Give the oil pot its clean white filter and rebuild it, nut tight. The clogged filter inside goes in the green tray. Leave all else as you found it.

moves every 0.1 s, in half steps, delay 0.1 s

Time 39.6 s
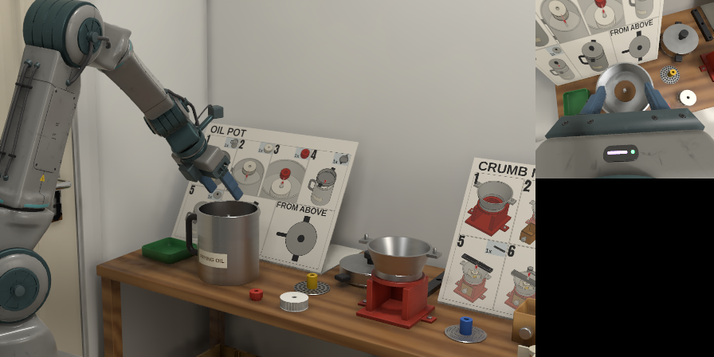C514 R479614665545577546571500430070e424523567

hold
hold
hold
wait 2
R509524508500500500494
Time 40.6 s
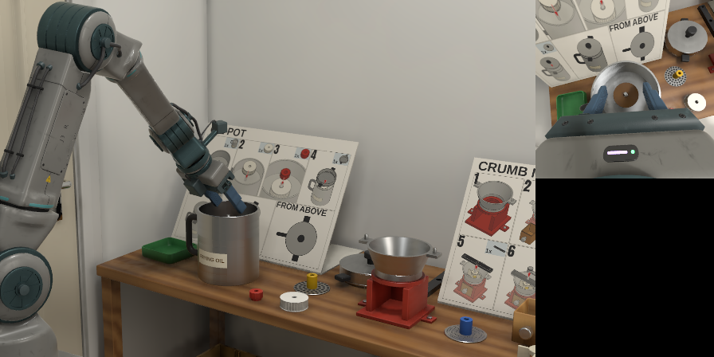C514 R482626668545577545571500429064e429527575

R501534501
R500516500
R500506500
hold
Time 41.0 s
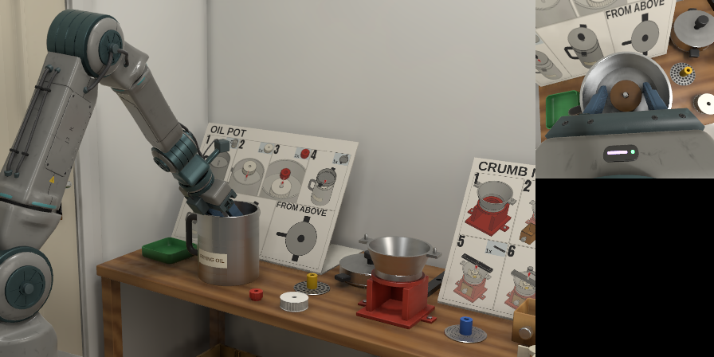C514 R482630668545577546571500429064e429528578

R500500500500500500460
R500498500500500500460
R500498500500500500460
R500500500500500500490
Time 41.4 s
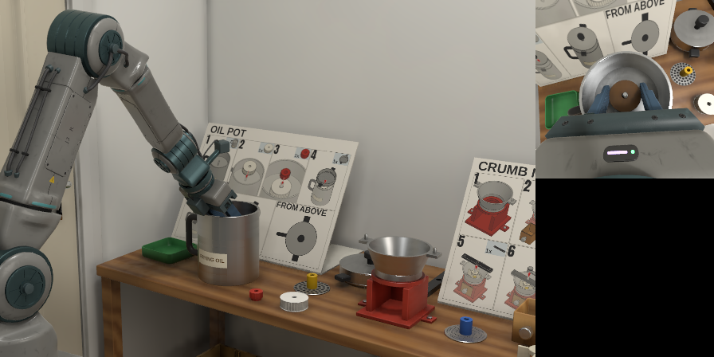C514 R482630668545577546571500430053e429528578

R500500500500500500490
R500500500500500500490
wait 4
R501458499
R500418500
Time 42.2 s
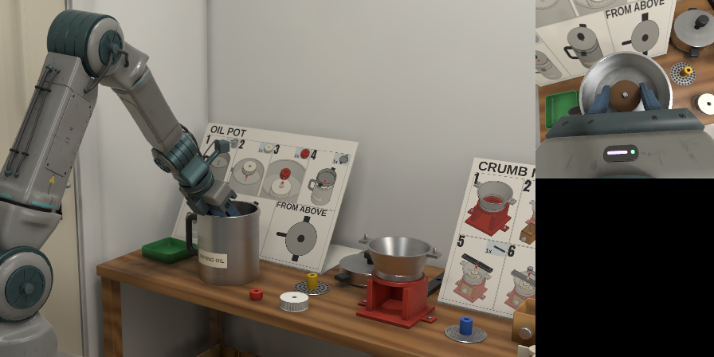C514 R482625668545577546571500429052e429528577

R492398503501500499500
R479410511
R452440529499496499500
R426470546
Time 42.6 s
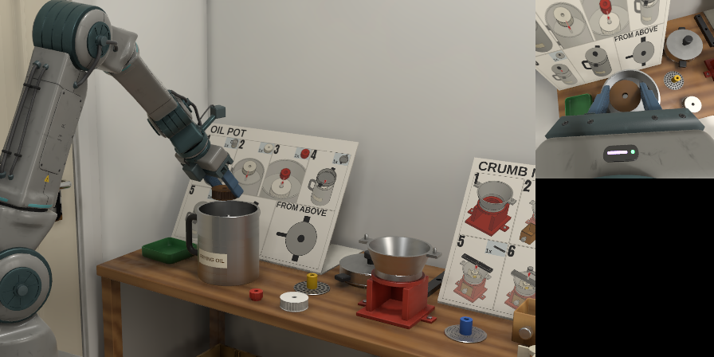C514 R478610670545576546571500430052e425524569

R412496556500494500500
R410508556500494500500
R412516553501494501500
R414524554501494501500
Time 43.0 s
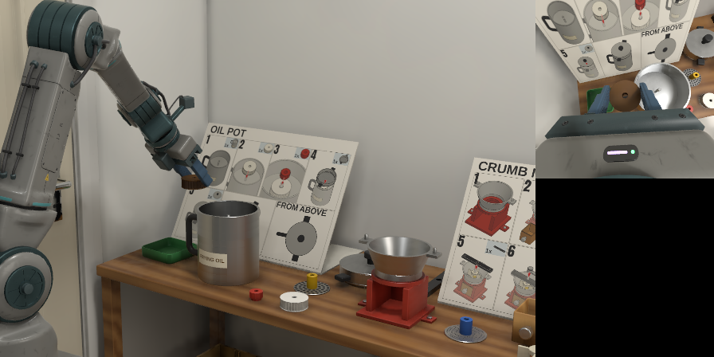C514 R459611682543577548574500433052e422525575

R419538551500494500500
R427554545
R444574536500496500500
R462586525
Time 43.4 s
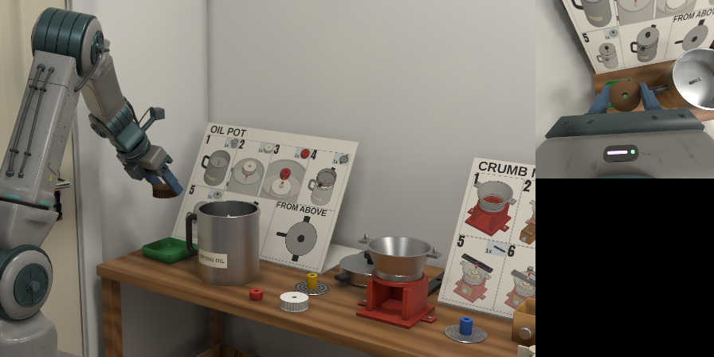C514 R443624691542577549576499436052e420530586

R478584513501498501500
R490568505
R499538501
R501514499
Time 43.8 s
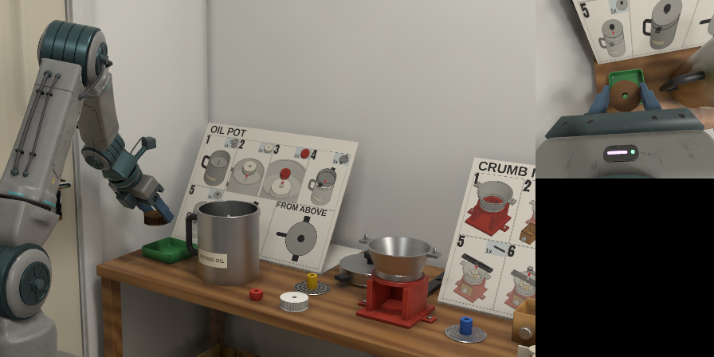C514 R441636692541577549577500436052e420534595

hold
hold
hold
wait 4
R507518507
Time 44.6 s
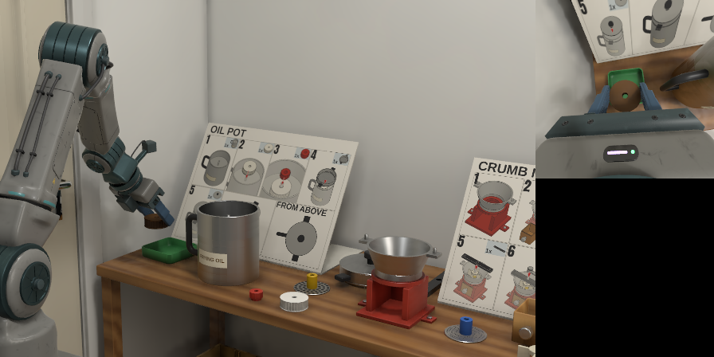C514 R441636692541577549577500436052e420534594

R515536516
R522558523e522536541
R524564524
R518560516
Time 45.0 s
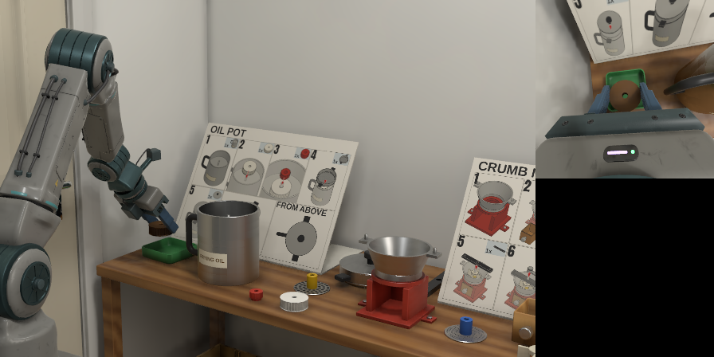C514 R445646696541577549577500436052e424541602

R509548508
R501532501
R500522500500500500510
R500512500
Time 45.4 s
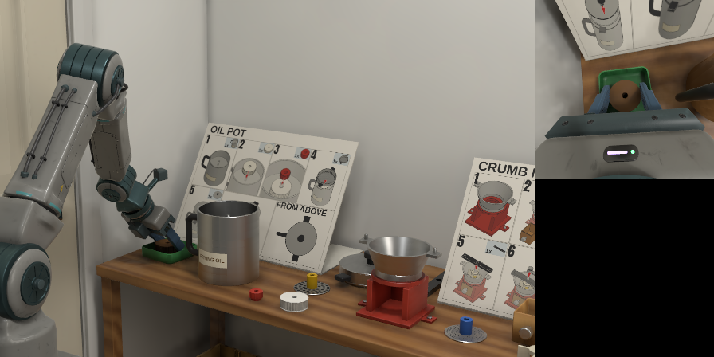C514 R446654697541577549577500436063e424545607

hold
hold
hold
hold
R500476500
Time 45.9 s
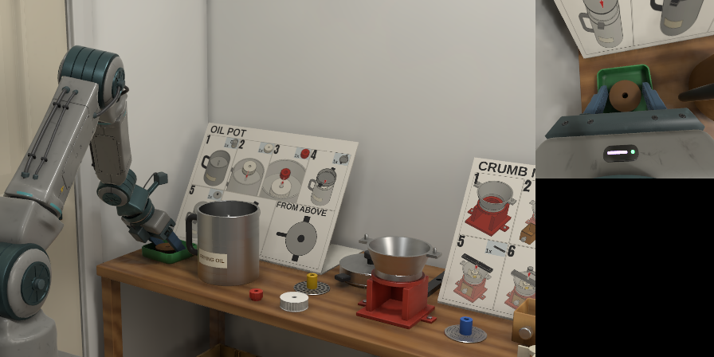C514 R446655697541577549577500436062e425545607

R499450499
R499418499
R501400499
R501388499
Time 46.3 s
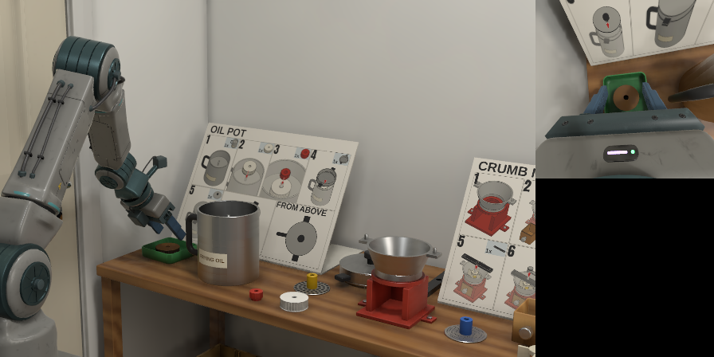C514 R446640697541577550577500436062e423538599

R503388494
R511392485500504500500
R524400470499508501512
R544418451497512503500
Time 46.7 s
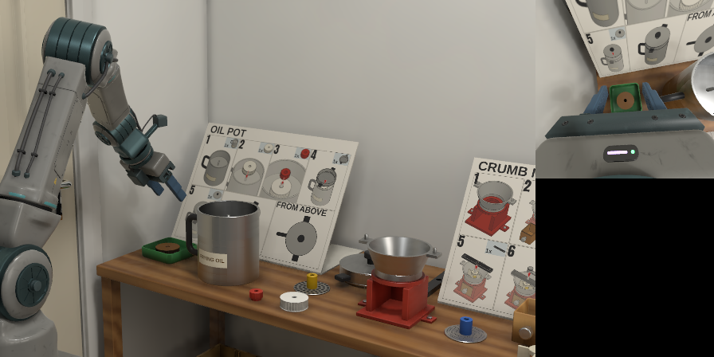C514 R448617694542577548575500434064e423531587

R559438435496516504500
R568462421496520507500
R571476415496522507500
R575490411497522506500
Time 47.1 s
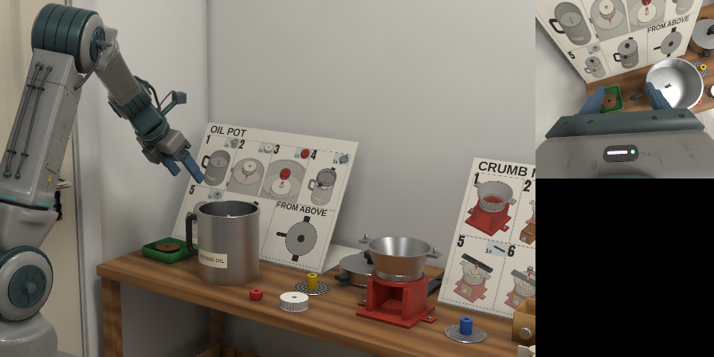C514 R462608679545580541566502425074e422525575

R576498412496522504500
R576502412496524504500
R576504412496524504500
R575504411496524504500
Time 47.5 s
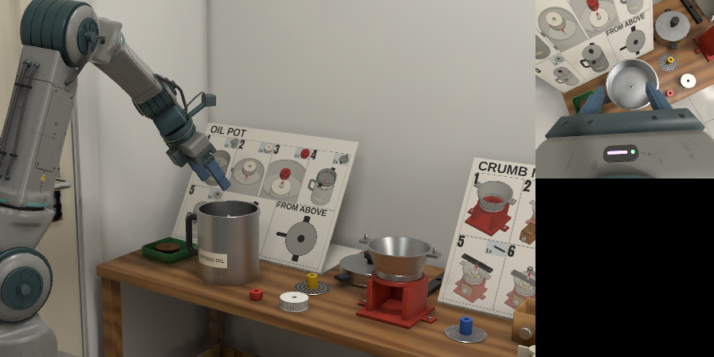C514 R478607662548582531553502415074e421523567

R575504411496524504500
R576506412497522503500
R576512412499522501500
R573522412499522501500
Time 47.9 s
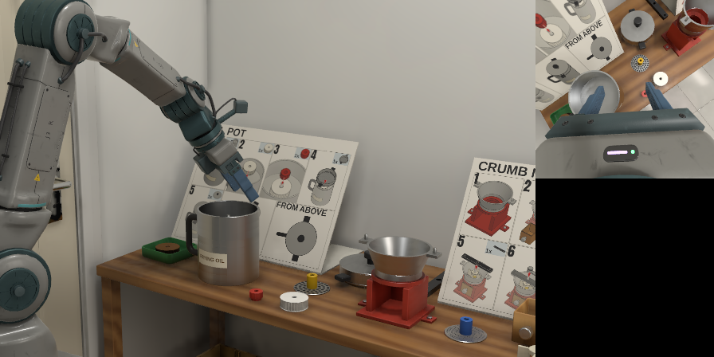C514 R496610641550584521536501407074e422522562

R571532418499522501500
R565550424496522502500
R557568433496518502500e543512506
R543584450499514501500
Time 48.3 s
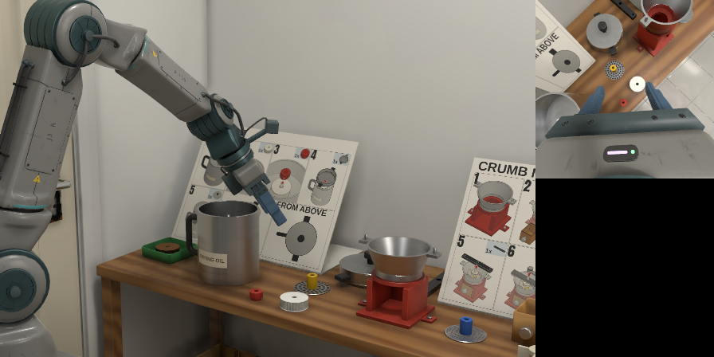C514 R509621626552585512523500403074e428523562

R531594463500510500500
R516592482
R505576494
R500544497
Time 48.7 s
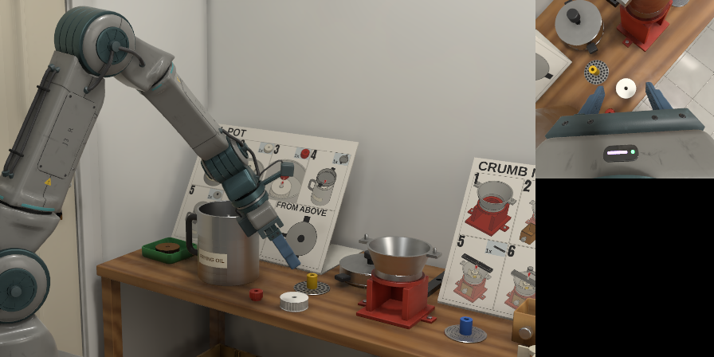C514 R512637623552585510520500402074e436528568

hold
R500500500
hold
hold
hold
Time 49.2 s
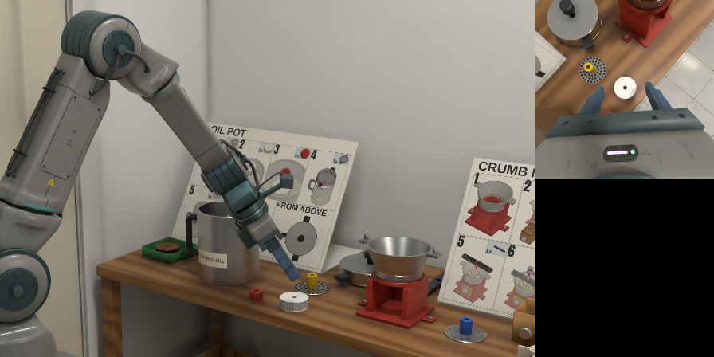C514 R512639623552585510520500402074e437528570

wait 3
R511524502500500500492
R522550506
R523568507
R517568505
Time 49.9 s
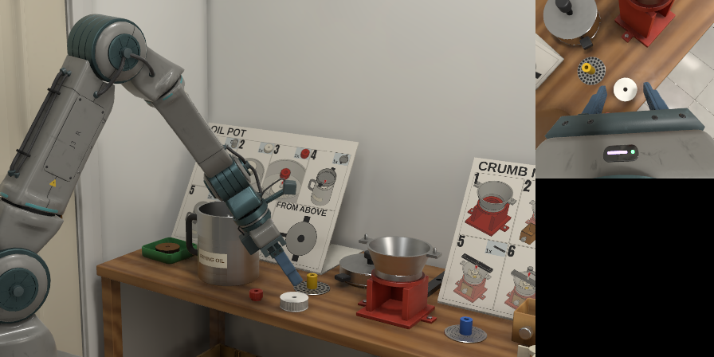C514 R515646624552585510520500402066e442532575

R507552501
R503536500
R500516500
hold
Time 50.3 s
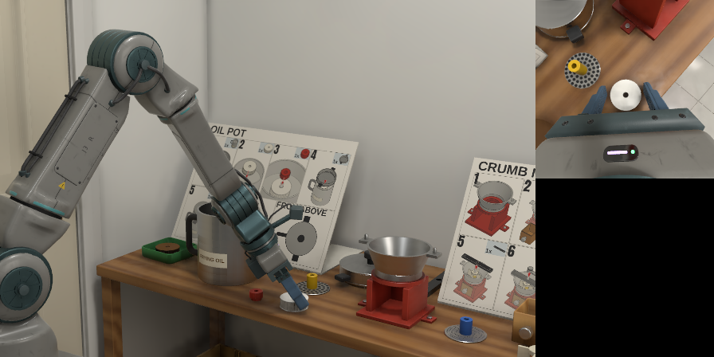C514 R516656624552585510520500402066e444536582

hold
R499498499500500500460
R499500499500500500460
R500500500500500500460
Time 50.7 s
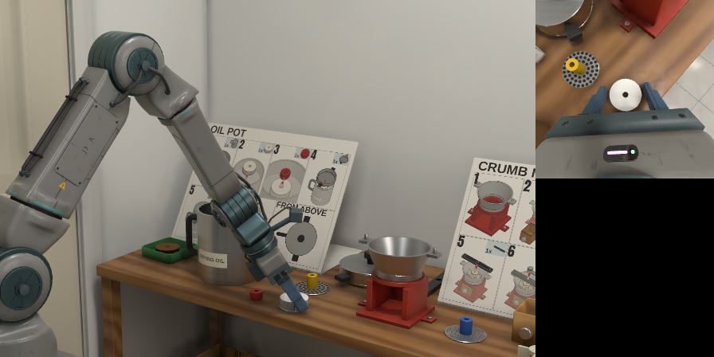C514 R516656624552585510520500402054e444536582

R500500500500500500490
R500500500500500500490
R500500500500500500490
hold
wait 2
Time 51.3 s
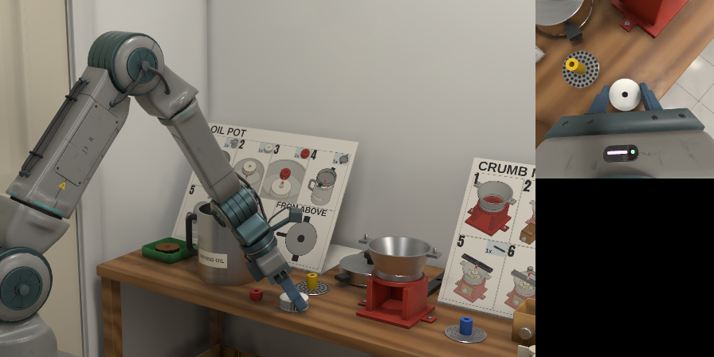C514 R516656624552585510520500402054e444536582

hold
R500466500
R497432503
R492406509500498500500
R485402519500496500500
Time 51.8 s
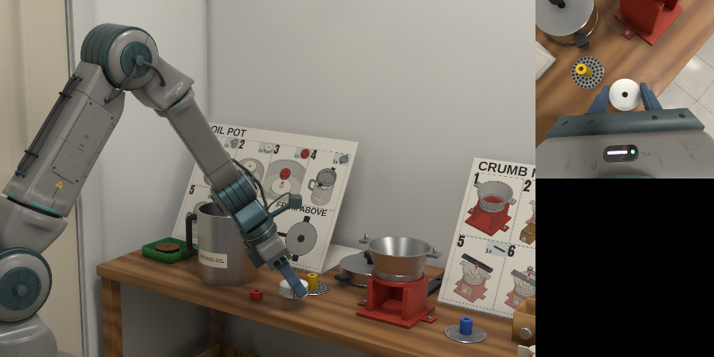C514 R515644625552585511520500402054e441531574

R476404532500492500500
R464410543499488501500
R456420558499486501500
R450432568499484501500
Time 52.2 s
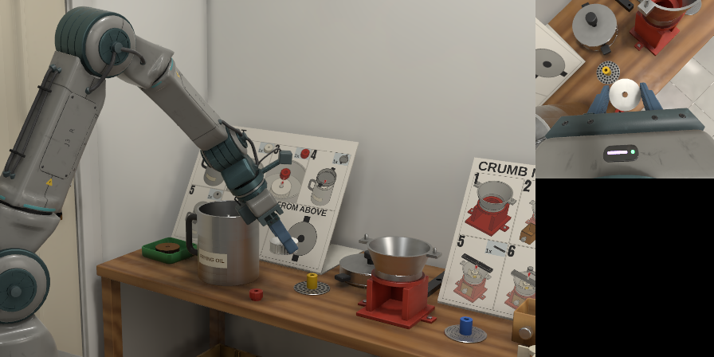C514 R509625633551585514527500404054e433526567

R443446575501482501500
R440456578501480501500
R438464581500478500500
R437472586500478500500
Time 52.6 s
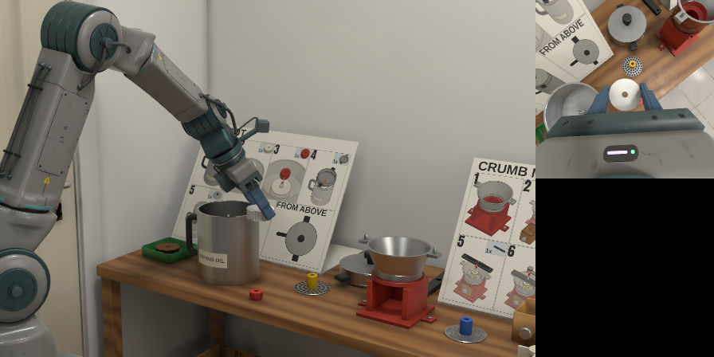C514 R494615651548585522543500410054e429525567

R435484587500478500500
R436496583501480499500
R452520562501484499500
R472540537500490500500
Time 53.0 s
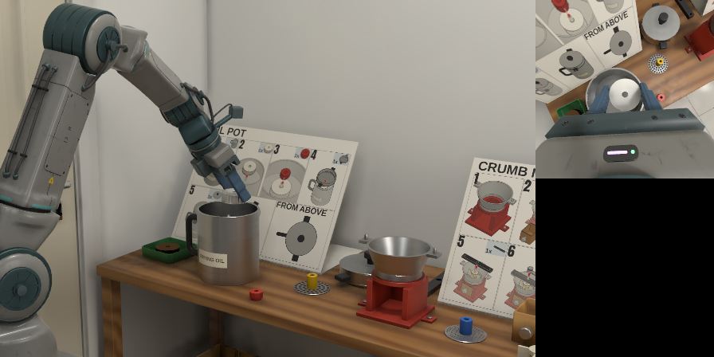C514 R483615665545585528553500415054e430527573

R491532516
R497514503
R499500499
hold
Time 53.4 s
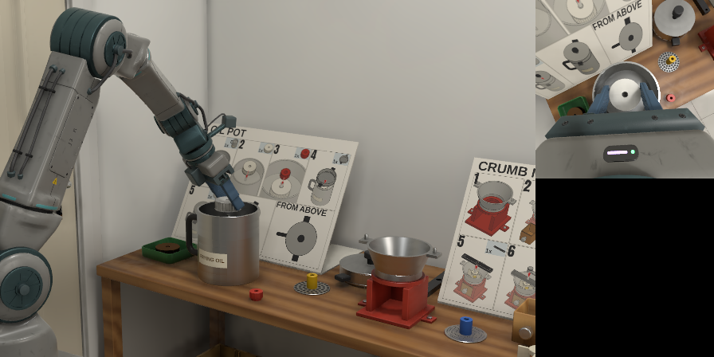C514 R482619667544585529555500416054e431528576

hold
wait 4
R500506500
R500510500
R500514500
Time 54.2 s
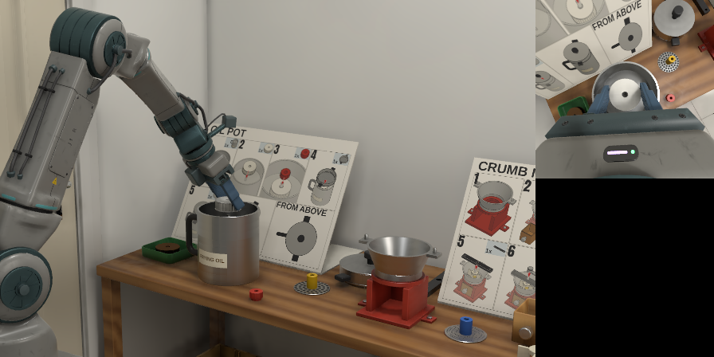C514 R482620667544585528554500416054e431528576

R500512500
R500514500
R500512500
R500508500
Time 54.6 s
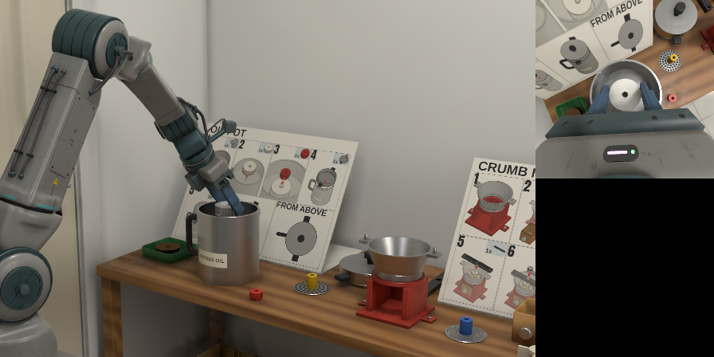C514 R482623667544585528554500416054e431529577

hold
hold
hold
R500518500
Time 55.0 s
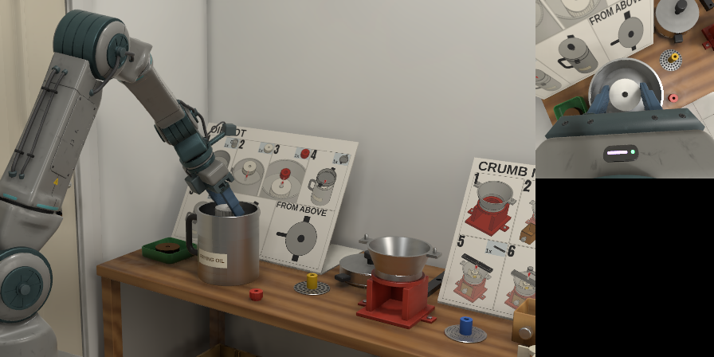C514 R482623667544585529554500416054e432529577

R500536500
R500540500
R499528501501498499510
R499514499501500499509
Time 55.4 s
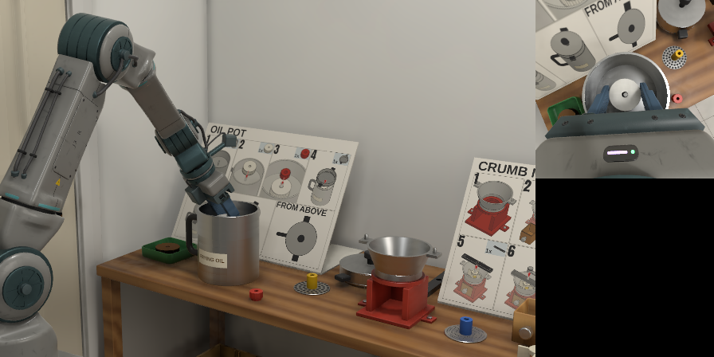C514 R482630667545585529555500416064e433530580

hold
R500500500
hold
hold
hold
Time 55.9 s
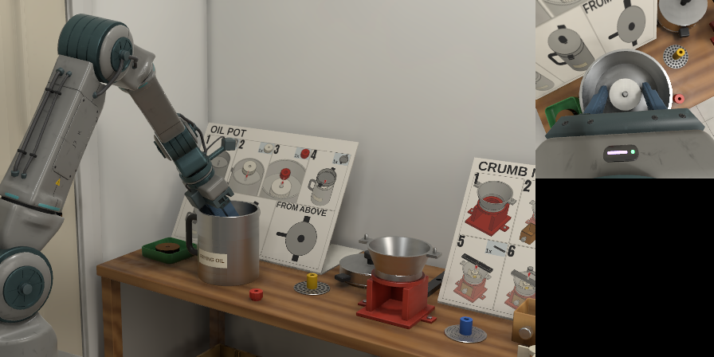C514 R482631667545585529554500416063e432530581

R500472500
R501442499
R500414494500500503500
R503406484496500507483
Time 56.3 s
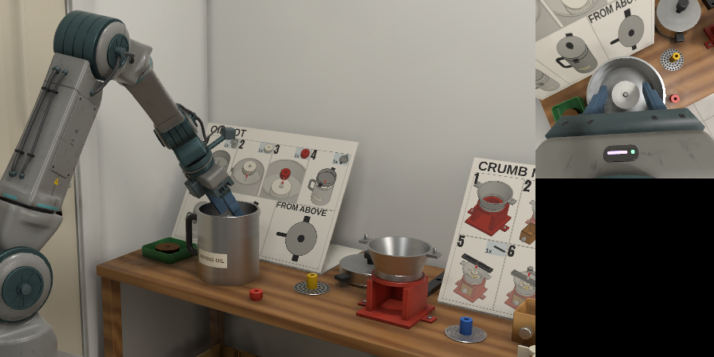C514 R482621667544585529555500416063e431528576

R516424455490504518500
R528452423482506529500
R536480403478506539500e537502458
R534500399478506542500
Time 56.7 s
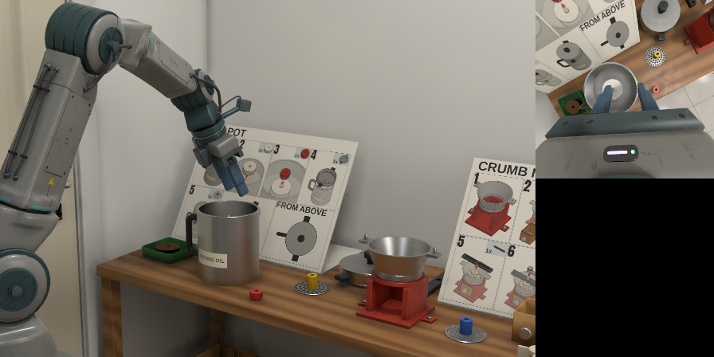C514 R488609651525595516552501414046e433526567

R533530403478506539500
R528556415479506535500
R522584436483504528500
R517600454488504519500
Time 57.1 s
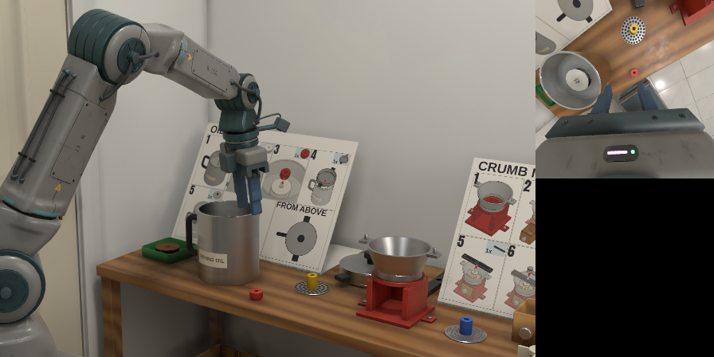C514 R493621635504600503548501413046e444530564

R510608471493502510500
R506606484496502504500
R503594494
R501574499499500501500
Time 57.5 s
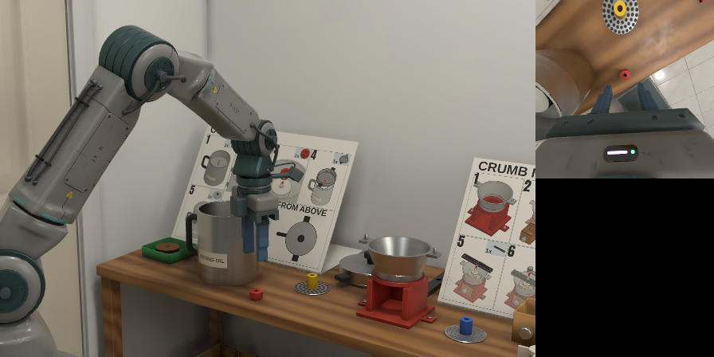C514 R494640632500600500547500412046e453536567

R500542500
hold
hold
hold
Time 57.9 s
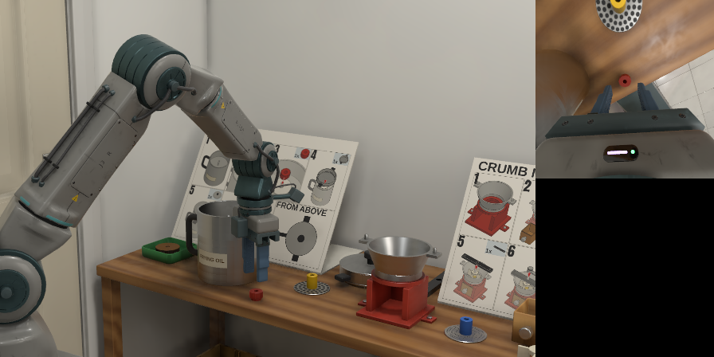C514 R494646632500600500548500412046e456538569

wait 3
R501520499500500500494
R503540500
R501546501
R501534501
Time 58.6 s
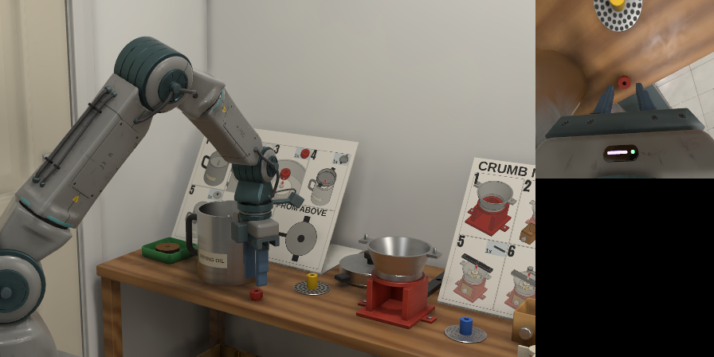C514 R495651632500600500548500412040e458541570

R500528500
R501524499
R500516500
hold
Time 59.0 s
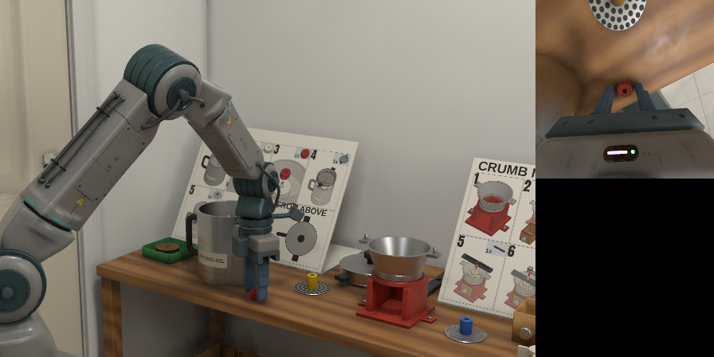C514 R495657632500600500548500412040e460543572

hold
R500500500500500500460
hold
hold
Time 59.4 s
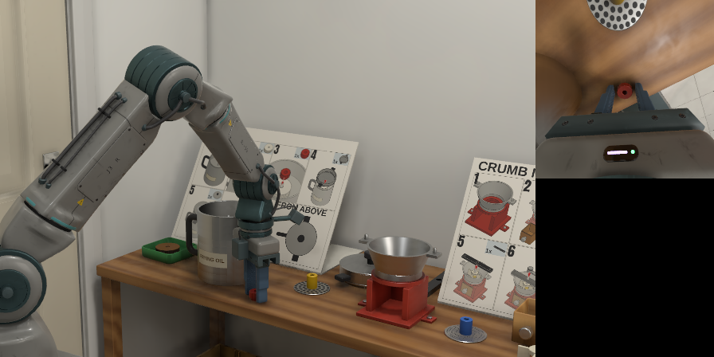C514 R495657632500600500548500412023e460543572

hold
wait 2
R500466500
R499432501
R496404504500498500500
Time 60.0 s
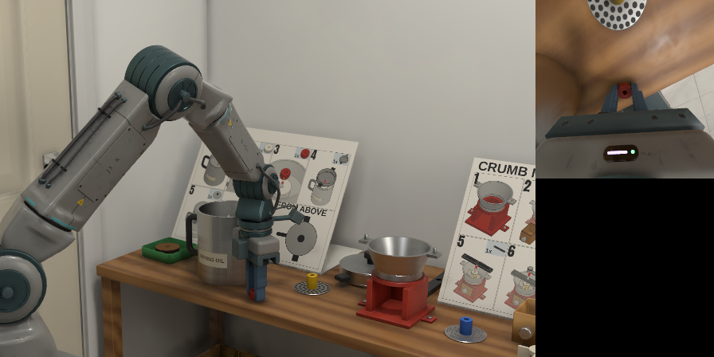C514 R495650632500600500548500412023e457540570

R496396510500494500500
R493392520500488500500
R486394528500482500500
R480404544500474500500
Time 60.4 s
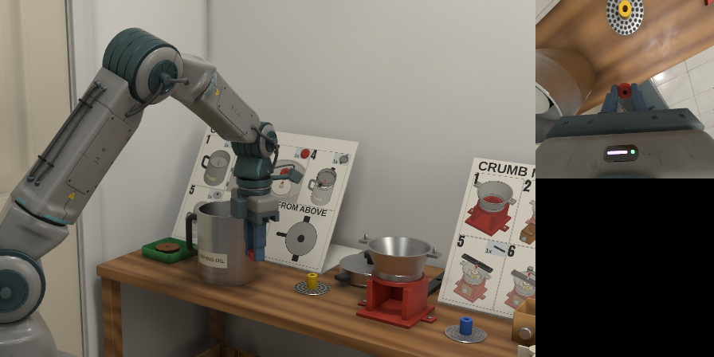C514 R493628636500600500554500416023e450534566

R473416559499466501500
R469436577497456500500
R462456590499448499500
R458480597500444500500
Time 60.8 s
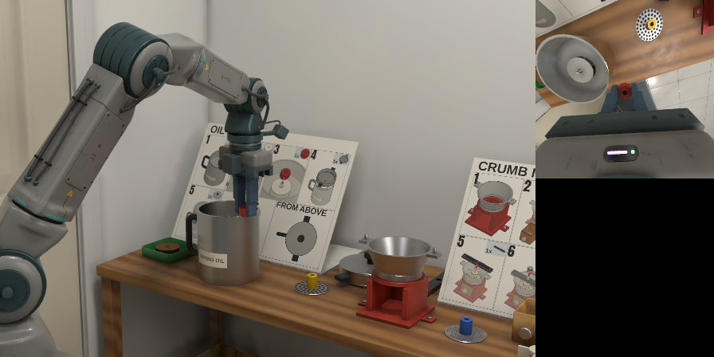C514 R487614651500600500577499436023e450536572

R458500594500444500500
R471528568500458500500
R484546539500476500500
R495536514
